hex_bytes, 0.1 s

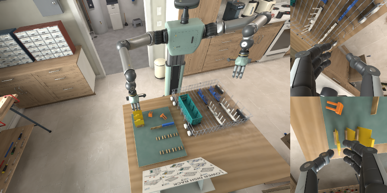R -156 857 645, 2 100 -8, 19 -8 -98, 21, tips 0 -20 145, 23 18 147, 0 19 147, -23 19 147. L 657 713 793, 3 96 -28, 60 21 77, 35, tips 0 27 145, 23 -26 146, 0 -26 146, -23 -26 147. Base. Camera 1014, -7 75 66, 100 10 0

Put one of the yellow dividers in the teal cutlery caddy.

80C7FA7F9800800800D40800800800800800800800800800800800800800800800800800800B73800800800800800800800800800800800800800800800
